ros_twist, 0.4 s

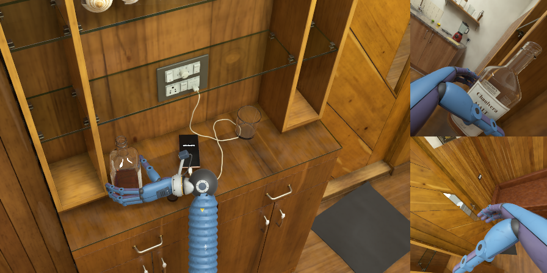R 574 -55 555, 51 80 -30, 76 -59 -27, 116, tips 15 -27 139, 23 111 142, 6 111 142, -11 111 137. L 381 896 89, 29 95 -14, 96 -29 0, 116, tips 15 27 139, 23 -111 142, 6 -111 142, -11 -112 137. Camera -402 411 1331, 62 19 -76, 33 -94 3

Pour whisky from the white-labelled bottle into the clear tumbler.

right_twist: {linear: {x: 0.000, y: 0.000, z: 0.000}, angular: {x: 0.00, y: 0.00, z: 0.00}}
right_gripper: {position: 0.116}
right_thumb: {thumb_x: 0.000, thumb_y: 0.000, thumb_z: 0.000}
right_index: {index_x: 0.000, index_y: 0.000, index_z: 0.000}
right_middle: {middle_x: 0.000, middle_y: 0.000, middle_z: 0.000}
right_ring: {ring_x: 0.000, ring_y: 0.000, ring_z: 0.000}
left_twist: {linear: {x: 0.004, y: 0.015, z: -0.001}, angular: {x: 0.00, y: 0.00, z: 0.00}}
left_gripper: {position: 0.116}
left_thumb: {thumb_x: 0.000, thumb_y: -0.002, thumb_z: 0.002}
left_index: {index_x: 0.000, index_y: 0.005, index_z: 0.000}
left_middle: {middle_x: 0.000, middle_y: 0.005, middle_z: 0.000}
left_ring: {ring_x: 0.000, ring_y: 0.005, ring_z: 0.000}
